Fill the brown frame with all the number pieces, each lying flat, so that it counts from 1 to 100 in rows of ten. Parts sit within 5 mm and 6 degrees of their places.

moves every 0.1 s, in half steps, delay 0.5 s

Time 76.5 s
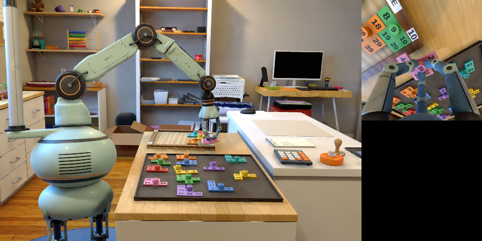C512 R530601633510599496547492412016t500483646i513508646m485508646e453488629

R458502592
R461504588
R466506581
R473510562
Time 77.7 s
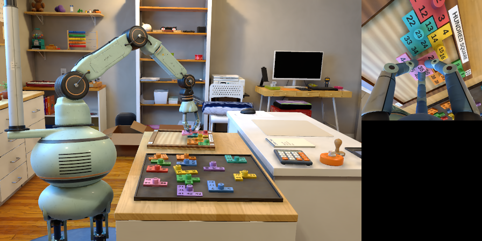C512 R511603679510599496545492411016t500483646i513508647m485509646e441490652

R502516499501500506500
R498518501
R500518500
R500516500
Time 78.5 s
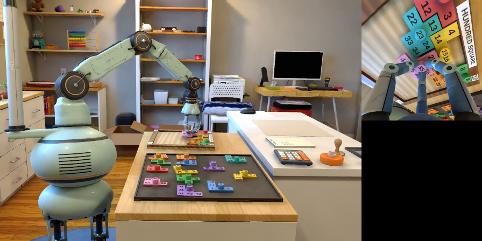C512 R511607679499600498546499411016t500483646i513508647m486509646e446496651

hold
R500500500
hold
hold
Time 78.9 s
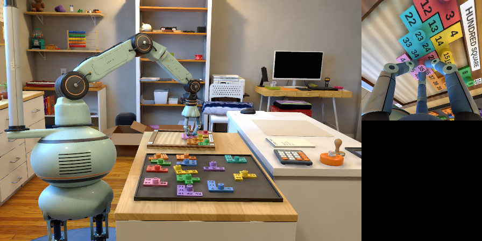C512 R511610679499600498546499411016t500483646i513508647m486509646e447498652

hold
Rt500503499i498499499m503499499
Rt500501500i499500500m501500500
Rt500498500i502501500m498501500
Rt500496500i503502500m496502500
Rt500496500i503502500
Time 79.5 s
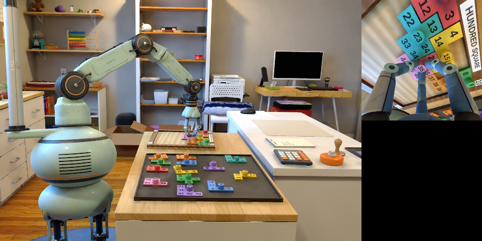C512 R512610679499600498545499411016t500483646i513509646m485509646e447498652

Ri504502500m498501500
Ri503501500
hold
R500488500m499500500
R500470500i501500500
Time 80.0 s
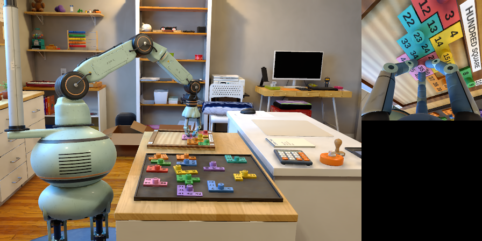C512 R512610679499600498545499411022t500480647i515510647m483510646e447498652

R500460491t500497500i503501500m497501500
R503464474i503501500
R507474452t500497500m498501500
R511482428499500498500
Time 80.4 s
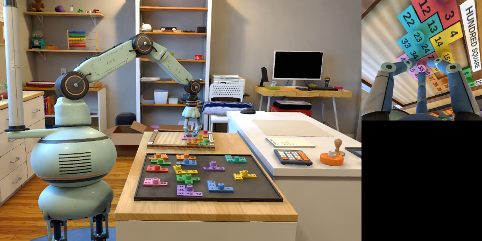C512 R512610679499600498545499411027t500478647i518511647m482511647e447497652

R510490412
R511494401
R511498396
R512500394500500500500
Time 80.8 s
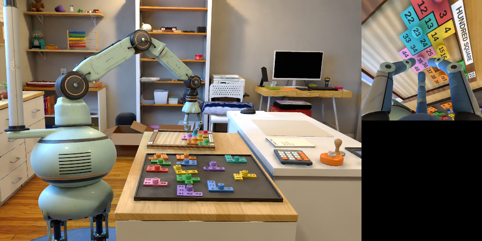C512 R512602675499600498545499411032t500476647i521512647m479512647e445491648

R513500395
R513500395
R514500397499498498500
R512502398
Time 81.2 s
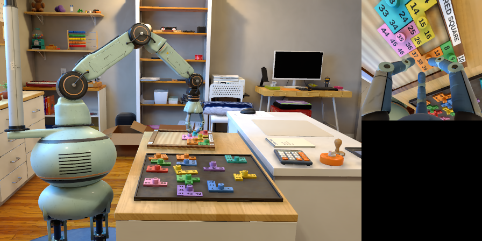C512 R514600656500600498545498411033t500475647i521512647m479512647e447486639

R511500396
R512500394
R513500395
R514500397
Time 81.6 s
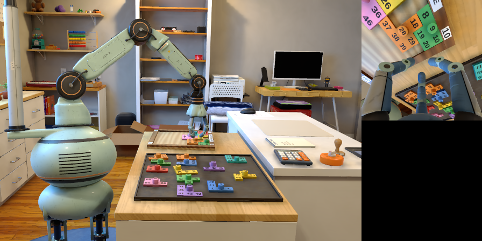C512 R517600632500600498546498411033t500475647i521512647m479512647e450483627

R513500395499498498500
R511500396
R514500397
R514500397
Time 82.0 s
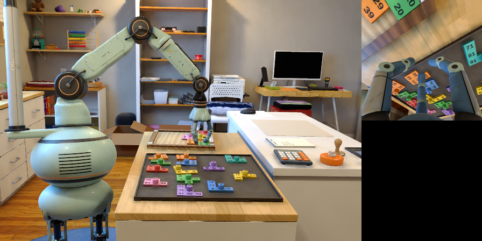C512 R520601609501600498546498411033t500475647i521512647m479512647e453483615

R513500395
R511500396
R513500395499498498500
R513500395
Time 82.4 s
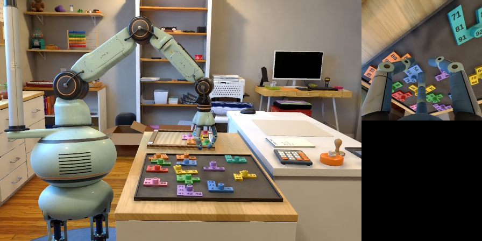C512 R522600586502600498547498412033t500475647i521512647m479512647e456484602

R513502395
R513500395
R514500397
R513502395499498498500
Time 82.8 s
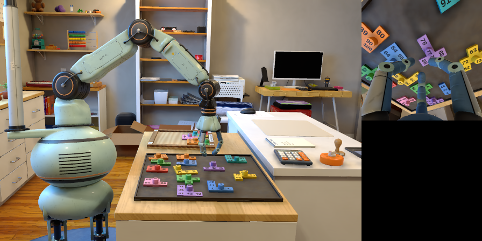C512 R525600563501600498547498412033t500475647i521512647m479512647e458489589

R512506398
R511508405
R510512421
R508518443
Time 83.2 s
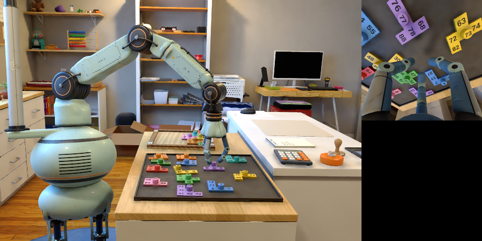C512 R528600541502600498548498412033t500475647i521512647m479512647e459497575

R505518464
R502510486
R501502497
hold
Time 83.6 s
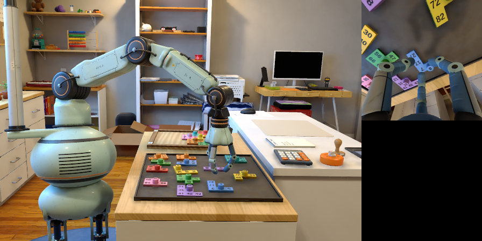C512 R530602519502600499549498413033t500475647i521512647m479512647e460509562

hold
R500516500t500503499i497498499m503498499
R499530498t500506498i493496497m507496497
R499536498t500505500i496497500m504498500
